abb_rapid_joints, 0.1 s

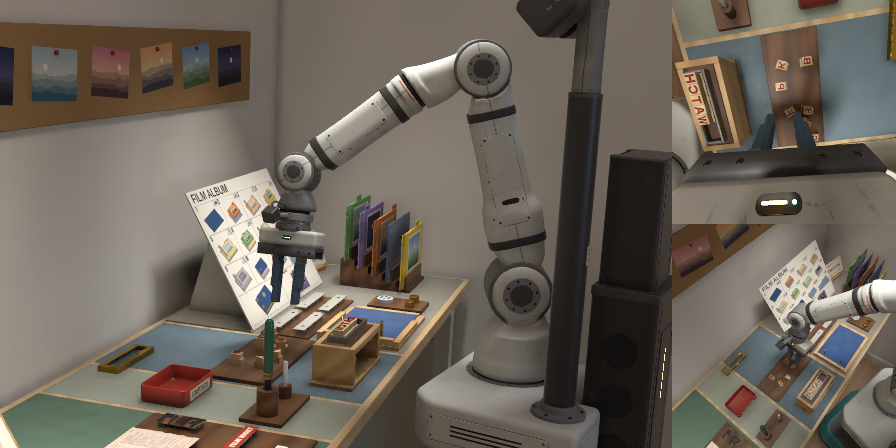R joints -27 8 121 15 49 98, 412 230 115, -4 21 -98, 99 16 -1, 27. Torso joints 372. Camera -505 1648 581, 49 -85 -19, -86 -51 4
MoveAbsJ [-27.0,7.9,120.6,15.5,49.3,97.9], vmax, fine, tool0;
g_MoveTo 26.6;
Set_torso [372.3];

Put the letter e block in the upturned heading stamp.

MoveAbsJ [-20.3,13.4,119.6,31.2,46.6,80.4], vmax, fine, tool0;
